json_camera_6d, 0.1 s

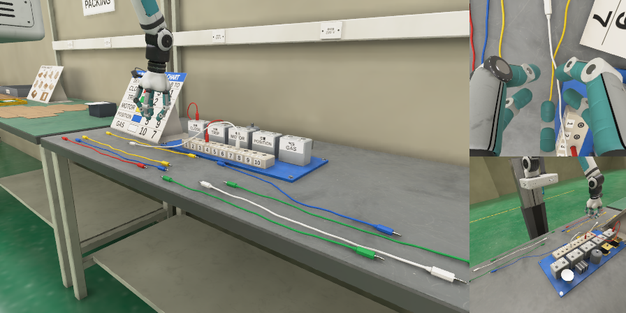R -289 -149 1072, -19 91 37, 98 13 17, 39, tips 0 -27 146, 26 -8 146, 16 22 147, -16 22 147, -26 -9 146. Camera 302, 2 -96 -29
{"arm": {"position": [-0.289, -0.149, 1.072], "rotation": [-0.105, -0.395, 0.913, 0.977, 0.132, 0.169], "gripper": 0.039, "thumb": [0.000, -0.027, 0.146], "index": [0.026, -0.008, 0.146], "middle": [0.016, 0.022, 0.147], "ring": [-0.016, 0.022, 0.147], "little": [-0.026, -0.009, 0.146]}}

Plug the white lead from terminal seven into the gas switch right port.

{"arm": {"position": [-0.317, -0.143, 1.091], "rotation": [0.050, -0.353, 0.934, 0.986, 0.167, 0.010], "gripper": 0.038, "thumb": [0.000, -0.028, 0.146], "index": [0.026, -0.008, 0.146], "middle": [0.016, 0.022, 0.147], "ring": [-0.016, 0.022, 0.147], "little": [-0.026, -0.009, 0.146]}}
